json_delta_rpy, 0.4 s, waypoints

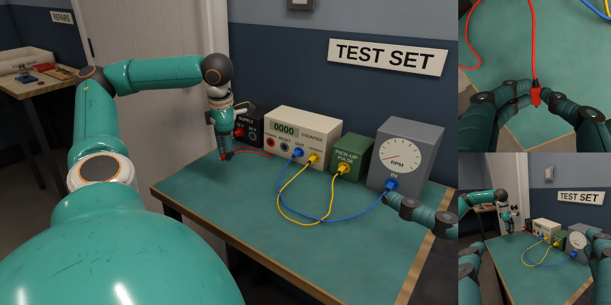R 384 -174 284, 40 91 -7, 92 -40 3, 126, tips 0 -75 146, 12 74 147, -12 74 147. L 430 337 88, 12 9 -99, -41 -90 -13, 8, tips 0 15 145, 12 -11 146, -12 -10 146. Base. Camera 16 -254 514, 50 70 -51, 80 -60 -5

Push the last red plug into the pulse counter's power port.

{"right": {"position": {"x": -0.1, "y": 0.1, "z": 0.0}}, "left": {"position": {"x": 27.3, "y": 2.6, "z": 11.3}, "rotation": {"roll": 8.5, "pitch": -5.5, "yaw": -30.3}, "grip": 0.00, "thumb": {"thumb_x": 0.0, "thumb_y": -12.3, "thumb_z": -5.1}, "index": {"index_x": 0.0, "index_y": 9.4, "index_z": -4.1}, "middle": {"middle_x": 0.0, "middle_y": 10.1, "middle_z": -4.2}}}
